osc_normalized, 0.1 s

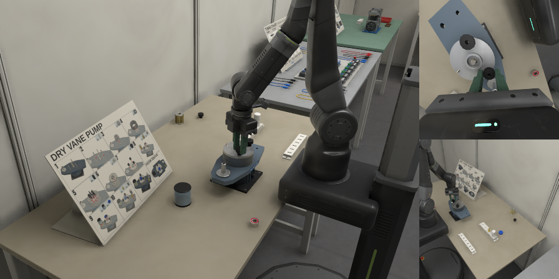R 327 89 150, 0 0 -100, -89 45 0, 26. Base. Camera -133 1116 799, 43 -76 -48, -87 -50 1

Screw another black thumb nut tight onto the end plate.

[0.000, 0.000, 0.000, 0.001, -0.002, -0.077, 0.32, 0.000, 0.000, 0.000]
